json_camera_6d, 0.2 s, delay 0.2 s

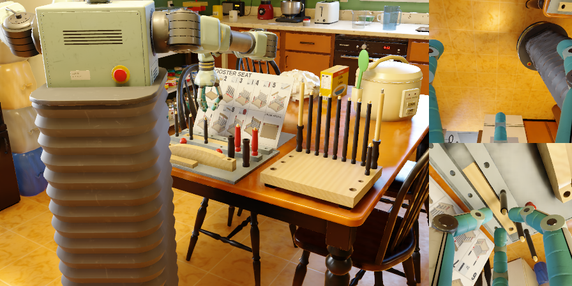R -26 -141 1823, 2 93 36, -99 -2 11, 25, tips 0 -20 146, 18 10 146, -18 10 147. L -547 -400 1737, 2 93 36, 100 -1 -2, 142, tips 0 82 147, 71 -41 147, -71 -41 147. Base. Camera 712, -2 -93 -36
{"right": {"position": [-0.026, -0.141, 1.823], "rotation": [-0.104, 0.359, -0.928, -0.994, -0.016, 0.105], "gripper": 0.025, "thumb": [0.000, -0.020, 0.146], "index": [0.018, 0.010, 0.146], "middle": [-0.018, 0.010, 0.147]}, "left": {"position": [-0.547, -0.400, 1.737], "rotation": [0.018, -0.362, 0.932, 1.000, -0.011, -0.023], "gripper": 0.142, "thumb": [0.000, 0.082, 0.147], "index": [0.071, -0.041, 0.147], "middle": [-0.071, -0.041, 0.147]}, "base": [0.000, 0.000, 0.000]}

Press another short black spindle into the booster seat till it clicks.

{"right": {"position": [-0.037, -0.122, 1.840], "rotation": [-0.104, 0.365, -0.925, -0.994, -0.019, 0.104], "gripper": 0.025, "thumb": [0.000, -0.020, 0.146], "index": [0.018, 0.010, 0.146], "middle": [-0.018, 0.010, 0.147]}, "left": {"position": [-0.547, -0.400, 1.736], "rotation": [0.018, -0.363, 0.932, 1.000, -0.011, -0.024], "gripper": 0.142, "thumb": [0.000, 0.082, 0.147], "index": [0.071, -0.041, 0.147], "middle": [-0.071, -0.041, 0.147]}, "base": [0.000, 0.000, 0.000]}
